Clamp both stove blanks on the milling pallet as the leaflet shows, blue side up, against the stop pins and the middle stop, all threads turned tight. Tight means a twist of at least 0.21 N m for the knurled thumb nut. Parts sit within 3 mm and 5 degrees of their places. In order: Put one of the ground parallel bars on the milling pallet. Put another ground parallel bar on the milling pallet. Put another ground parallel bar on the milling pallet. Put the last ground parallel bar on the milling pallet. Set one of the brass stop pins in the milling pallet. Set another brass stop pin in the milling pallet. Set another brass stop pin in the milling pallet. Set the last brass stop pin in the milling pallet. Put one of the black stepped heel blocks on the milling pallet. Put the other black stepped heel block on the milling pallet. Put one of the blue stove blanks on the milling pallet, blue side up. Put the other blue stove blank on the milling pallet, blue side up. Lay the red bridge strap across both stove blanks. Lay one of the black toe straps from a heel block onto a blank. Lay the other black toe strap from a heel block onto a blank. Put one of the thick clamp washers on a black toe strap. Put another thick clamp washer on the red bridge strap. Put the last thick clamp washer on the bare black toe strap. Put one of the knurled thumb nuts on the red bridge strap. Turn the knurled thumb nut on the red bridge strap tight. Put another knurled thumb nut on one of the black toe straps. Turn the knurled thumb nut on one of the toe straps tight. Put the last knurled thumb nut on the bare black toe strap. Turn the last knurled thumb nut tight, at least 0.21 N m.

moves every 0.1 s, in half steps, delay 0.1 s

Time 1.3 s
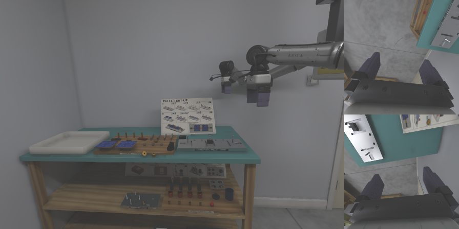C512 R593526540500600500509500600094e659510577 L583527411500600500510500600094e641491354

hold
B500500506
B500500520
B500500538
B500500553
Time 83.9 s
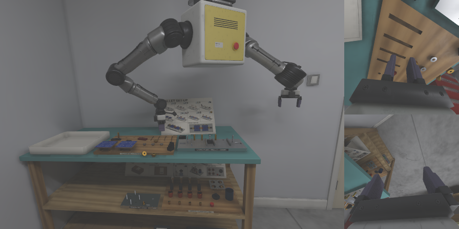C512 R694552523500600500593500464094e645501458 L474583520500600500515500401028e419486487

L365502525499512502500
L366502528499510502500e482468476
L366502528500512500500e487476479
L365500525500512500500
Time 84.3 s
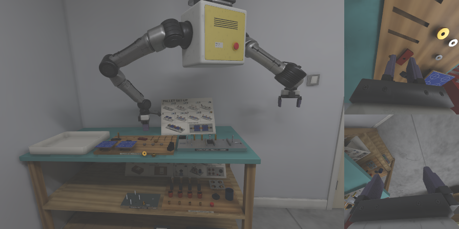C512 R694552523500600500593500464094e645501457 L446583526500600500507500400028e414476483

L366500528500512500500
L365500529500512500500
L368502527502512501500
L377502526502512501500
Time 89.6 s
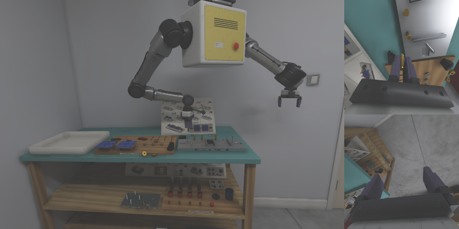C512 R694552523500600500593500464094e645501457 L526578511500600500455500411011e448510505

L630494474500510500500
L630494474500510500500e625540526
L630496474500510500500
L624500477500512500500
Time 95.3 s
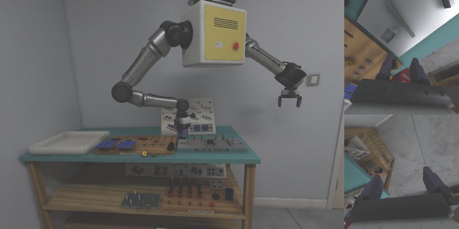C512 R694552523500600500593500464094e645501457 L508581478501600500558499418042e433509458

L427520475500462500500e471450449
L463530487500482500500e493482478
L489530498e504504498
Le505508503
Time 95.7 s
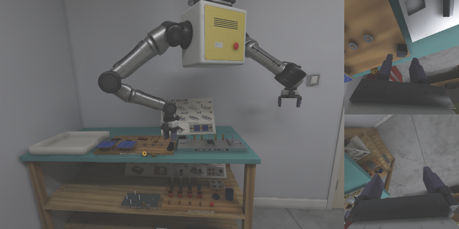C512 R694552522500600500593500464094e645501457 L493584472501600500578499437042e426498447

hold
hold
hold
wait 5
L500512500501496503500
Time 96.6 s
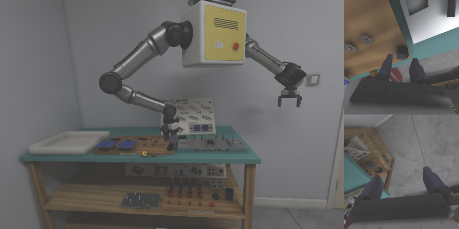C512 R694552523500600500593500464094e645501457 L493587472501600500578499437042e426499448

L503522499501492503500
L503530499
L500530500
L499530502
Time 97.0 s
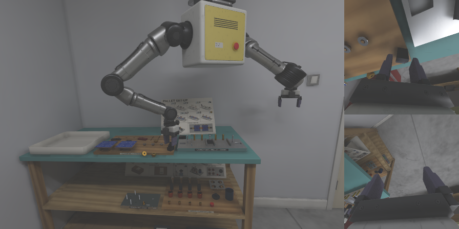C512 R694552523500600500593500464094e645501457 L493591472499600500580501440042e428502448

L500526500500500500460
L500518500500500500460
L500508500500500500460
hold
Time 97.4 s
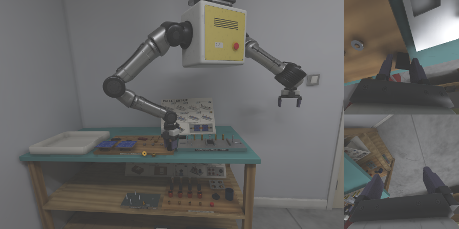C512 R694552523500600500593500464094e645501457 L493596473499600500580501440039e430504449

L500500500500500500466
hold
hold
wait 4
L502482501
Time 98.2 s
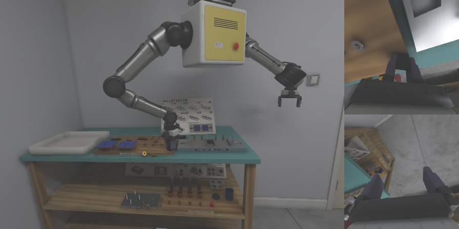C512 R694552523500600500593500464094e645501457 L493596473499600500580500440026e430504449

L503464502500496500500
L507456507500482500500
L513460513500466500500e499494494
L518470517501450498500e506504494
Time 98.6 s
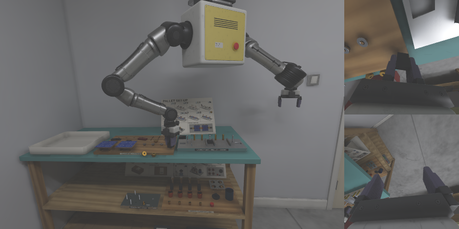C512 R694552523500600500593500464094e645501457 L494590473499600500583501444026e429502447

L517482518501440498500
L516490516500436500500
L518492519500434500500
L520492521500434500500
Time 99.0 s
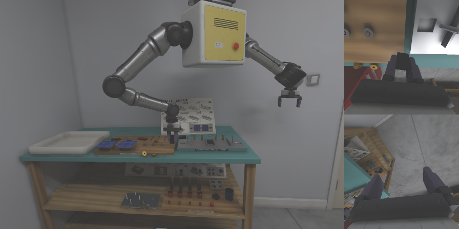C512 R694552523500600500593500464094e645501457 L497586477500600500598500480026e431504445

L519494522500434500500
L520494521500436500500e524520492
L520494521500436500500e523520494
L520494521503434499500e526522491
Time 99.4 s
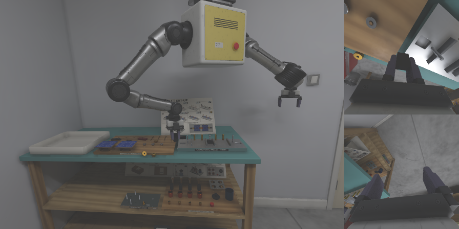C512 R694552523500600500593500464094e645501457 L501585481500600500596500527026e436508443

L519494522502434501500
L520492521500434500500
L520492521500436500500
L518496519500436500500
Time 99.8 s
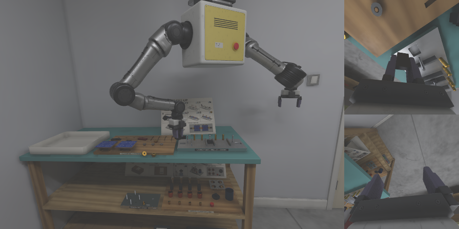C512 R694552523500600500593500464094e645501457 L505584485500600500574500567026e441513440

L518498519501436498500e535520487
L517502518501434498500e535518487
L514506514500436500500e536518486
L514520514500450500500
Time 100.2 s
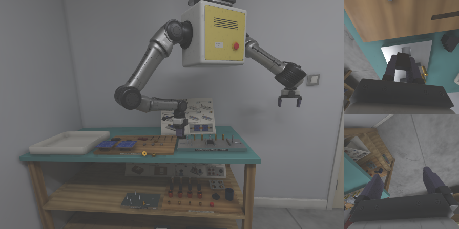C512 R694552523500600500593500464094e645501457 L509583489500600500536500593026e448517437

L514534514500466500500
L509540511500482500500
L506538506
L499524502
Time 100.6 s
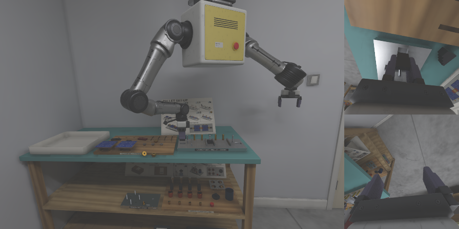C512 R694552523500600500593500464094e645501457 L512590492501600500509500600026e456521436

hold
hold
hold
hold
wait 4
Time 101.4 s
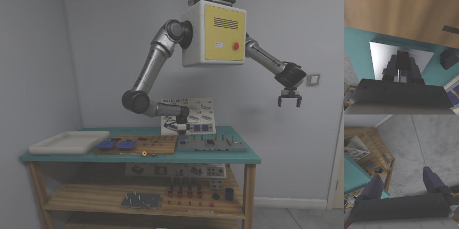C512 R694552523500600500593500464094e645501457 L512593492500600500509500600026e456522437

hold
L502502501
L502504501
L502506501
L500508500
L498508499
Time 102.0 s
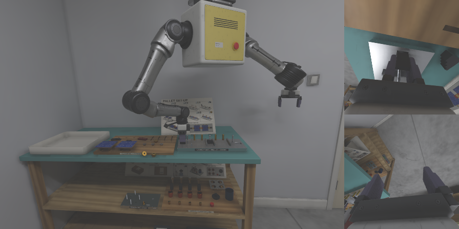C512 R694552523500600500593500464094e645501457 L512594492500600500509500600026e457522437

L501508498
L501510498
L502508501
L500508500500500500500
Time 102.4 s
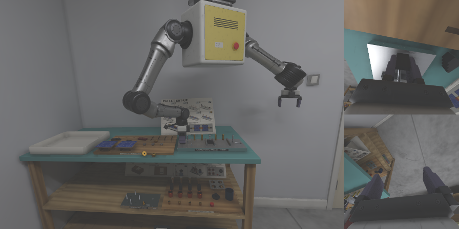C512 R694552523500600500593500464094e645501457 L512596492500600500509500600026e457523437

L500506500
hold
hold
L502500501500500500510
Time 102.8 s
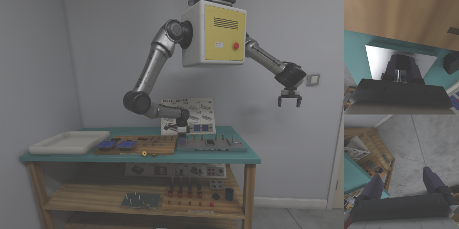C512 R694552523500600500593500464094e645501457 L512597492500600500509500600026e458523437

L502500501500500500509
hold
L500500500
L498498499
L498484499e492496502
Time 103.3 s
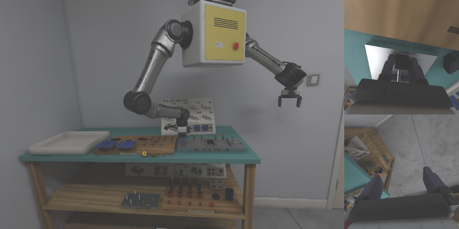C512 R694552523500600500593500464094e645501457 L512597492500600500509500600035e458523437

L500466500e488494499
L500450500e485492497
L502440504501500503500e489494498
L504438519502504508500e499504512
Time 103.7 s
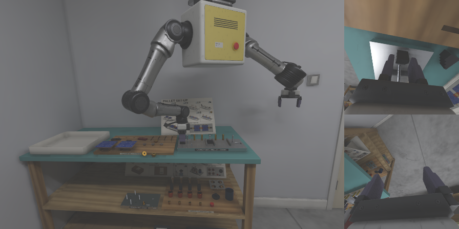C512 R694552523500600500593500464094e645501457 L512591492500600500509500600035e456522437

L505446542505508518517e515518532
L511472570510516531500e536538561
L514498591511522544500e555548587
L516514602511524551500e565548604
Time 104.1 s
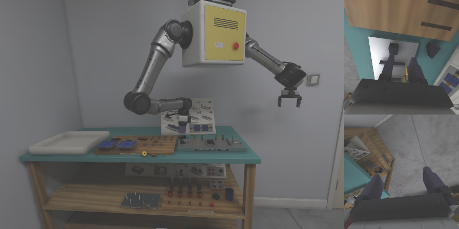C512 R694552522500600500593500464094e645501457 L513581500488599504515497599035e459525443

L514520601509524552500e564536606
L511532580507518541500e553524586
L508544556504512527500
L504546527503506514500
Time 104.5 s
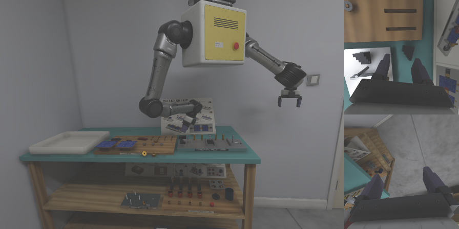C512 R695552523500600500593500464094e645501457 L516585519458589515531499595052e471533463

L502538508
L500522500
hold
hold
